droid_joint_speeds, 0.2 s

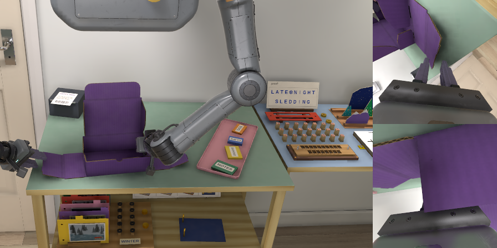R joints -14 20 -79 74 66 -11 35, 219 -103 52, 84 4 -54, -5 100 0, 2. L joints -39 32 -12 82 -23 18 58, 183 255 35, 55 -57 -61, -3 72 -70, 30. Torso joints 729. Base. Camera -1019 105 870, 83 -23 -50, -22 -97 8

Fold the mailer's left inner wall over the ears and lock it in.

[0.00, 0.00, 0.00, 0.00, 0.00, 0.00, 0.00, 0.95, 0.04, -0.01, -0.02, -0.06, -0.01, 0.04, -0.01, 0.68, 0.000, 0.000, 0.000, 0.00]
